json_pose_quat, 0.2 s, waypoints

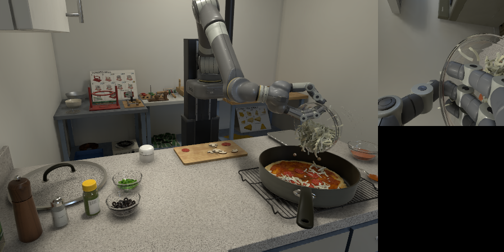R 734 126 1196, 48 87 -12, 1 -15 -99, 0, tips 0 -9 174, 30 14 176, 0 11 179, -30 18 180. Base. Camera 1430 -556 1415, -90 28 -33, 30 95 0
{"arm": {"position": [0.734, 0.126, 1.196], "rotation": [0.633, -0.732, 0.160, -0.192], "gripper": 0.000, "thumb": [0.000, -0.009, 0.174], "index": [0.030, 0.014, 0.176], "middle": [0.000, 0.011, 0.179], "ring": [-0.030, 0.018, 0.180]}, "base": [0.000, 0.000, 0.000]}

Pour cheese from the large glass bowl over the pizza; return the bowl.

{"arm": {"position": [0.718, 0.097, 1.198], "rotation": [0.643, -0.725, 0.164, -0.186], "thumb": [0.000, 0.016, 0.159], "index": [0.030, 0.003, 0.172], "middle": [0.000, -0.009, 0.170], "ring": [-0.030, -0.005, 0.171]}}
